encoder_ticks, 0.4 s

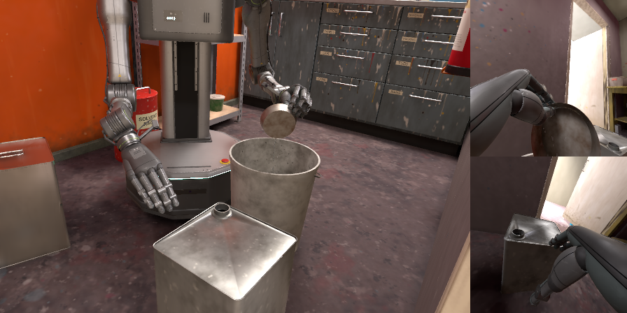R joints 18 -1 81 30 -52 -18, 687 -88 406, 14 36 -92, 92 30 26, 114, tips 18 -13 147, 25 124 148, 5 125 149, -15 125 145, -33 123 122. L joints -32 16 122 6 9 48, 428 341 579, 85 -38 -35, -51 -48 -72, 0, tips 17 -48 147, 26 -62 149, 4 -62 148, -15 -56 144, -33 -60 130. Torso joints 440. Camera 1492 -59 898, -89 18 -42, 17 98 5
2250,2033,2970,2390,1461,1847,114,18,-13,147,25,124,148,5,125,149,-15,125,145,-33,123,122,1684,2234,3431,2116,2153,2596,0,17,-48,147,26,-62,149,4,-62,148,-15,-56,144,-33,-60,130,440

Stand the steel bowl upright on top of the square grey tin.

2297,2022,3027,2484,1310,1665,114,18,-13,147,25,124,148,5,125,149,-15,125,145,-33,123,122,1681,2198,3274,2122,2520,2602,0,23,-85,127,23,-39,137,5,-50,142,-14,-54,143,-33,-60,130,440
